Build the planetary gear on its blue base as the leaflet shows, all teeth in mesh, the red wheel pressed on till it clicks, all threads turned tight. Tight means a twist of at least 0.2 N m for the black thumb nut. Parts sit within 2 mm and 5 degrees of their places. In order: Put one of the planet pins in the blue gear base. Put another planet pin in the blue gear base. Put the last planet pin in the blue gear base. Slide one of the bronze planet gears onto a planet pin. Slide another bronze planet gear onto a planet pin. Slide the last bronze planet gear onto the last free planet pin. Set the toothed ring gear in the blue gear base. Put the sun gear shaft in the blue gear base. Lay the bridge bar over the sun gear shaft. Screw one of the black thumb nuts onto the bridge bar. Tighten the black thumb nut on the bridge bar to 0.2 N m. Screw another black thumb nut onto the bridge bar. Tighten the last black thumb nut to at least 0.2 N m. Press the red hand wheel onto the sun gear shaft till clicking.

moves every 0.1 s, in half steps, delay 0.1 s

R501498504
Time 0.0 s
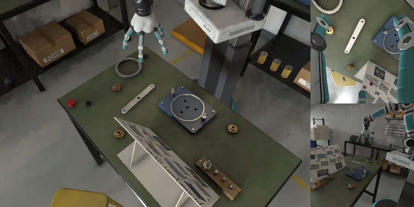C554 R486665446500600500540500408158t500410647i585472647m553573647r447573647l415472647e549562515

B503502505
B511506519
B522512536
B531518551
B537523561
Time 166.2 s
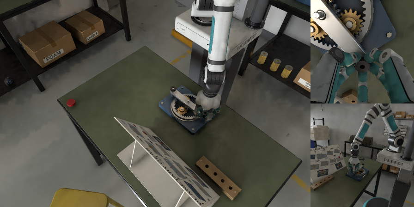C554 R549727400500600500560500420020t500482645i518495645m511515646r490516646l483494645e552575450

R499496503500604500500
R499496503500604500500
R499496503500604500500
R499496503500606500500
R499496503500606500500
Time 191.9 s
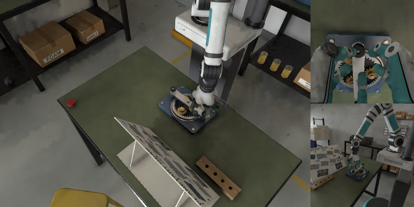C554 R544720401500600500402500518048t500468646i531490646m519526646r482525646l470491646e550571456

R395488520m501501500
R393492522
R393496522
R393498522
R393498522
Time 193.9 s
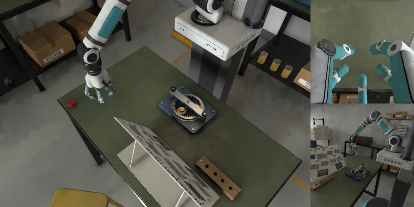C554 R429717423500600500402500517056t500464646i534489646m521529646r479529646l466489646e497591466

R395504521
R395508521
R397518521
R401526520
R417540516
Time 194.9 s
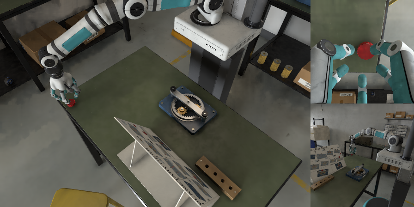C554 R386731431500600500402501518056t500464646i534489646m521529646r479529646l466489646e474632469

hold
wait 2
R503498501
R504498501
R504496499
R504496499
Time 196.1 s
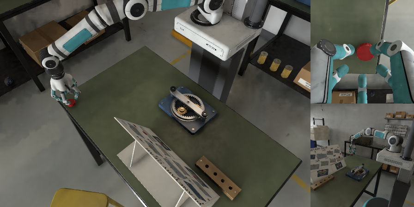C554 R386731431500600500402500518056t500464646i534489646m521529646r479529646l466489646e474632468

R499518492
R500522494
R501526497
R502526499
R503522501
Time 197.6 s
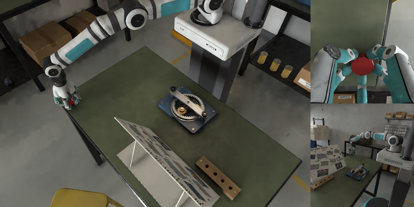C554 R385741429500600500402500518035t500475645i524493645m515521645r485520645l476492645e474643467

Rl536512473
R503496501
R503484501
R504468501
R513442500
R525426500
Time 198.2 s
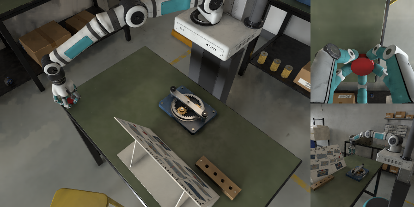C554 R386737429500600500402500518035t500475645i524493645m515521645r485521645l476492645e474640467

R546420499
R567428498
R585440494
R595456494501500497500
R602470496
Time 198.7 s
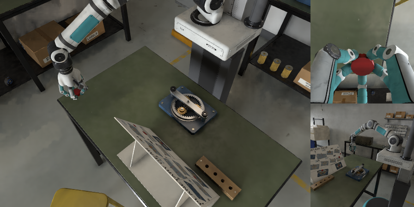C554 R402719427499600500402499518035t500475645i524493645m515521645r485521645l476492645e482611468

R606482495
R608490494i462510472m478467472
R608494494
R606496495
R606498495
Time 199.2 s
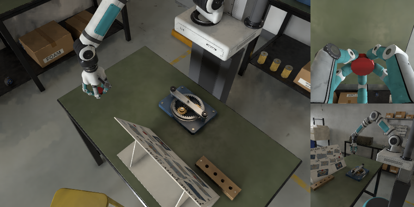C554 R430716426500600500402500518035t500475645i524493645m515521645r485521645l476492645e496590467

R606498495
R606498495
R606498495
R606498495
R606498495
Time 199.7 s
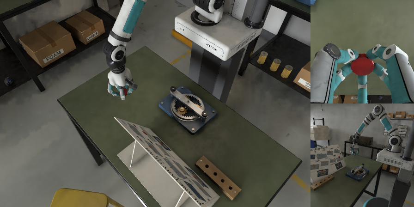C554 R459716424500600500402500518035t500475645i524493645m515521645r485521645l476492645e511578467

R607498497
R607498497
R606498495
R606498495
R604498496
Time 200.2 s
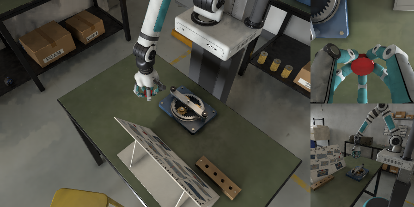C554 R488716422500600500402500518035t500475645i524493645m515521645r485521645l476492645e525571468

R604498496
R606500495499502498500
R607500497
R605502497
R594506497
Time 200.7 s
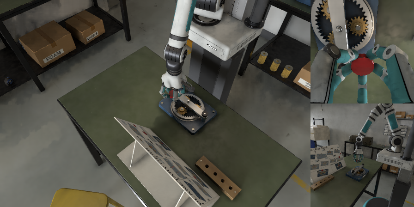C554 R517716420500600500402500519035t500475645i524493645m515521645r485521645l476492645e538567468

R582510497
R554514498
R526518502
R507512502
Ri462509471m477468471l535512474
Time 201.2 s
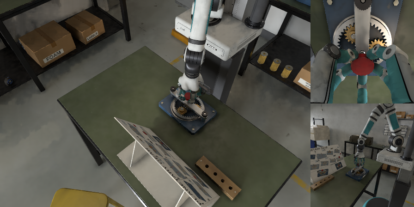C554 R532720419500600501402500519035t500475645i524493645m515521645r485521645l476492645e545567465

hold
R501498502
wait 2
R499500503
R497500503
hold
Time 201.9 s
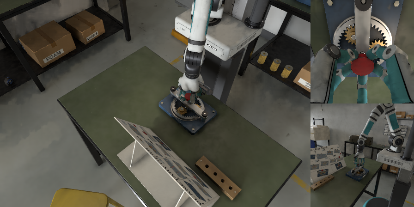C554 R532720419500600500402500518035t500475645i524492645m515521645r485521645l476492645e544567465

hold
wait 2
R499502503
R499506503
R501508504
R501508504499500503500
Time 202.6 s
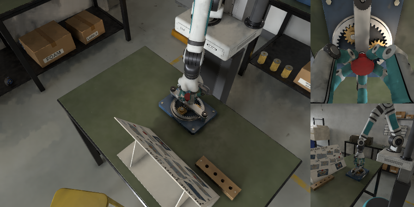C554 R532721419500600500402500518035t500475645i524492645m515521645r485521645l476492645e544568464

R501508504
R501506502
R499506503
R499508503i462510471l536511474
R499508503
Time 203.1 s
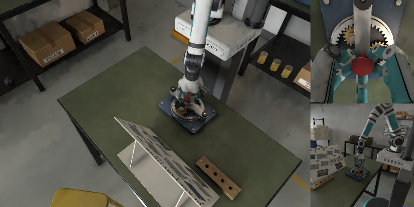C554 R532723419499600500402499518035t500475645i524492645m515521645r485521645l476492645e544569462

R499508503
R499506503
R499504503
R499506503
R499508503
R499510503
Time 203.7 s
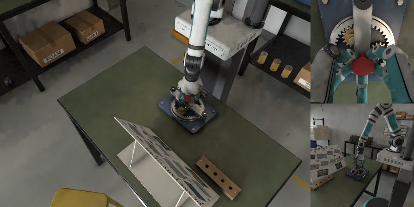C554 R532725419499600500402500518034t500475645i524492645m515521645r485521645l476492645e543570460

R499512503
R499514503
R499516503i463512472l536512472
R499518503
R499518503
hold
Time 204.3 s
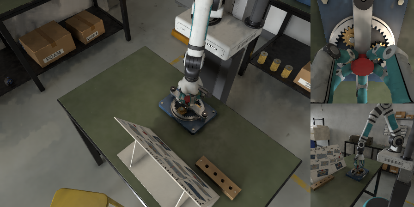C554 R532725419499600499402500518034t500475645i524493645m515521645r485521645l476492644e543570459

hold
R499514503
R499510503
R499504503
R499500503
R499496503
R499492503
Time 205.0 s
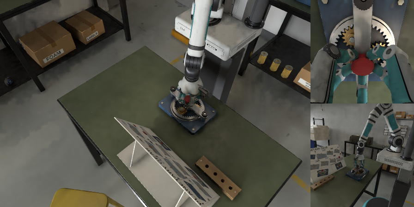C554 R532725419499600500402500518034t500475645i524493645m515521645r485521645l476492644e543570460

R499492503
hold
hold
R499498504
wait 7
R499496503t500520489i471509482m482476482r517476482l527509483
R499494503501500497500t500506497i491503496m494492496r506492496l509503496
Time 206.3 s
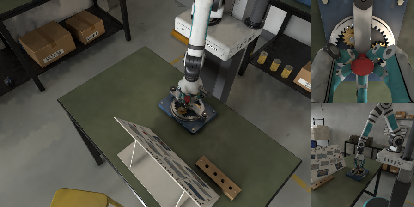C554 R532725419500600500402500518035t500475645i524493645m515521645r485521645l476492644e543569460

Rt500499500i500500501m500500501r500500501l501500500
R499496503i500500499m501500500r500501500l500500499
Ri500500499m500500499l500500499
Rt500502499i498501499m499499499r501499499l502501499
R499486503t500500499i500500499m500500499r500500499l500501499
R499470503t500495500i505499500m503504500r497504500l496499500
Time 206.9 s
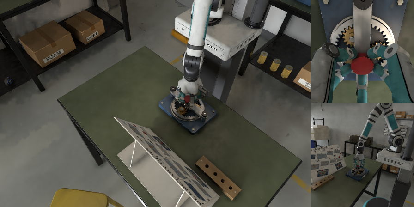C554 R532725419501600500402501518039t500472646i527492646m516522646r484522646l474491645e543569460

R501446504t500489500i510496500m507509500r493509500l490497500
R501430504t500486501i513495501m508511501r492511501l486496501
R501420502m506509501r494509501
R499420503l494498501
R499438503
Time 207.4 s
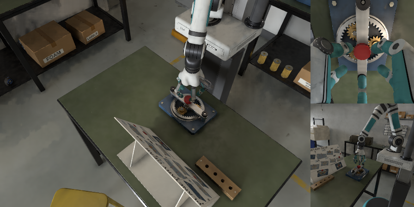C554 R532710419501600500402501518065t500459646i538488646m524532646r477532646l462488646e547563474

R499460503r499501500
R500480500
Rl499500500
hold
R499500503
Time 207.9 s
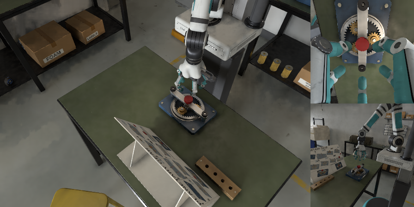C554 R532700419501600500402501519069t500457646i540487646m525535647r475535647l460487646e549560483

hold
hold
hold
hold
hold
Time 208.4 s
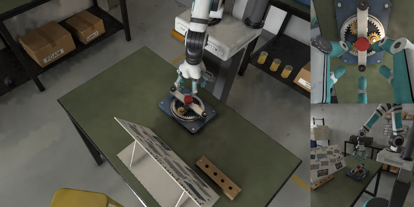C554 R532700419501600500402501518070t500457646i540487646m525535647r475535647l459487646e549560483

hold
hold
hold
hold
hold
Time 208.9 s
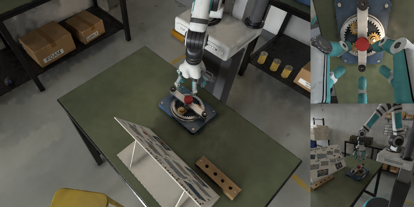C554 R532700419501600500402501518070t500457646i540487646m525535647r475535647l459487646e549560483

done
